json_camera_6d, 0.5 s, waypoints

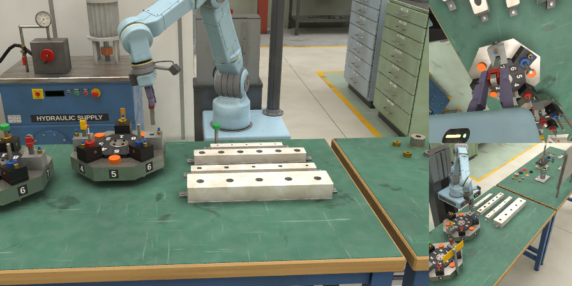R -181 -120 1379, 19 91 38, 1 38 -92, 19. Base. Camera 655, 0 -92 -40
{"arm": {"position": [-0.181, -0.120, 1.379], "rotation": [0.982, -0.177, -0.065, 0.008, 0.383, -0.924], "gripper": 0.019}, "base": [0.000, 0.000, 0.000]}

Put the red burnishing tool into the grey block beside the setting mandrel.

{"arm": {"position": [-0.184, -0.098, 1.390], "rotation": [0.980, -0.199, -0.021, 0.057, 0.379, -0.924], "gripper": 0.009}, "base": [0.000, 0.000, 0.000]}
